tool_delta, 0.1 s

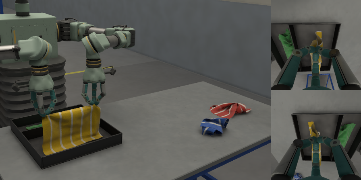R -320 493 1076, 3 100 -3, -11 4 99, 1, tips 0 -5 146, 7 8 146, -9 6 144. L -147 495 1205, 2 100 -3, 91 -3 -40, 2, tips 0 6 146, 6 -6 146, -10 -7 144. Base. Camera 655, 1 34 94, 100 -4 0

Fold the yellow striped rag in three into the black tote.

R510517504498501500524t500524484i472480475m526485479 L510482504502501500523t500475483i471519474m525515480 B500500500
